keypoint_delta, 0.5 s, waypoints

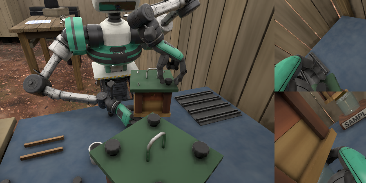R 48 455 558, 97 21 13, 13 -1 -99, 79, tips 15 -3 125, 24 92 126, 6 91 125, -10 43 56, -22 42 51. L 112 258 510, -1 100 -1, -100 -1 -4, 32, tips 15 -23 125, 24 -70 125, 6 -70 125, -10 -40 66, -22 -39 60. Base. Camera 513, 0 51 86, 100 0 0

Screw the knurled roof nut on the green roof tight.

R500500500502500486498500515t501536499i499483500m500483498r500499500l501499501 L500500501502500492499500510t500500500i500499500m500500500l500500500 B500500500
